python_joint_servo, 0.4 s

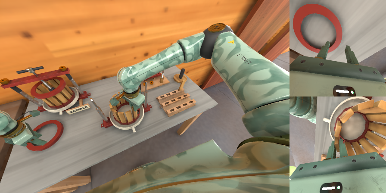R joints 103 20 -113 107 113 -81 -17, 410 -59 946, 0 0 -100, 82 58 0, 11. L joints 71 69 -88 92 103 -82 -7, 436 441 862, -1 1 -100, -81 -58 0, 50. Torso joints 358. Base. Camera 131 -24 1388, 59 -20 -78, -32 -95 0
right.servo_j([1.790, 0.351, -1.973, 1.862, 1.977, -1.412, -0.297])
right.gripper.move(0.011)
left.servo_j([1.238, 1.208, -1.541, 1.602, 1.803, -1.430, -0.116])
left.gripper.move(0.050)
torso.move(0.358)
base.move(0.000, 0.000, 0.000)

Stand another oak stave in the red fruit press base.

right.servo_j([1.757, 0.346, -1.983, 1.848, 1.937, -1.395, -0.299])
right.gripper.move(0.000)
